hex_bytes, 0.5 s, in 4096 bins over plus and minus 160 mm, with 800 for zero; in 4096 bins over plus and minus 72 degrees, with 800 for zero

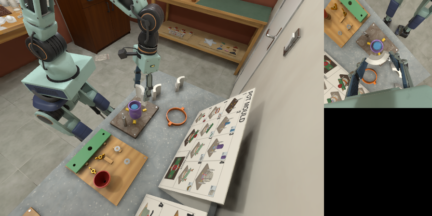R -60 463 451, -14 99 -7, -51 -1 86, 78. Base. Camera 1482, 5 79 61, 100 -6 0

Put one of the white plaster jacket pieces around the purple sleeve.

80B80F8B07FA80481B797800800800
